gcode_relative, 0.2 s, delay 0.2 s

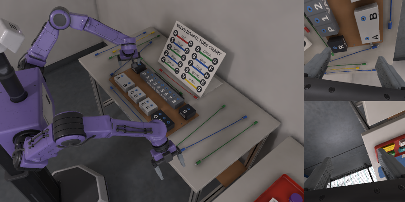R 581 -368 1012, 22 -41 -88, 97 19 15, 94. L 561 331 1020, 3 39 -92, -100 8 0, 94. Base. Camera 377 -843 2045, 17 63 -76, 96 -28 -2

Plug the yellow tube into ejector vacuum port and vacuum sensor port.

T1 G91 G1 X-4.9 Y8.9 Z2.1 A0.5 B1.8 C-1.6 S94.0
